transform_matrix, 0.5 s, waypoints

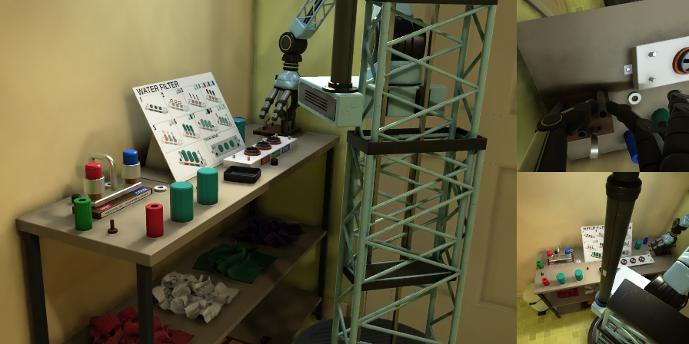R 709 95 940, -5 7 -100, -58 81 8, 8, tips 0 -19 175, 30 112 167, 0 13 177, -30 111 168. Camera -1373 762 1400, 92 -25 -30, -25 -97 3
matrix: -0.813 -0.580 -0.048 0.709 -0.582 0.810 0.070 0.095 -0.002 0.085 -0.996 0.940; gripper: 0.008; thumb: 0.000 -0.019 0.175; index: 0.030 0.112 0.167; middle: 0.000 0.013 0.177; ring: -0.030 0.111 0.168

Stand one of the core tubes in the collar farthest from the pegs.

matrix: -0.814 -0.580 -0.048 0.699 -0.582 0.811 0.070 0.102 -0.002 0.085 -0.996 0.965; gripper: 0.000; thumb: 0.000 0.008 0.162; index: 0.030 0.099 0.175; middle: 0.000 -0.025 0.155; ring: -0.030 0.103 0.173
